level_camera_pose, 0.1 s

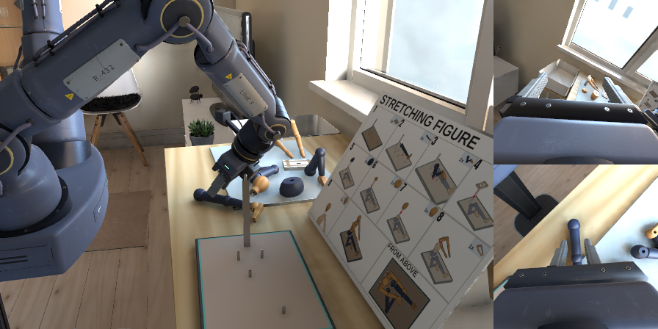R -71 415 892, -50 80 33, 51 -3 86, 33. L -347 198 1282, 92 9 38, 39 -32 -86, 110. Base. Camera 462, -1 38 93, 100 2 0
R482604473450580533551497586033 L413549570592509538539468414110 B500500500

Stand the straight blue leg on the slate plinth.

R480608474451581533551496586033
